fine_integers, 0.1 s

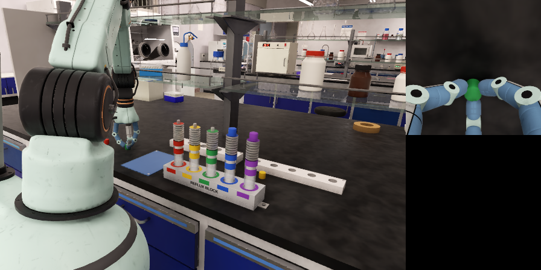R 374 345 840, 0 1 -100, 52 85 0, 14, tips 0 -16 145, 13 8 145, -12 7 145. Base. Camera -284 -437 1205, 79 53 -31, 56 -83 2
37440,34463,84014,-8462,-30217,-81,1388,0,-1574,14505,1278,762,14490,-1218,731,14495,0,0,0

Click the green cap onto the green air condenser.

37440,34462,84115,-8462,-30216,-82,33,0,64,13654,-753,-418,13149,755,-450,13157,4,0,0
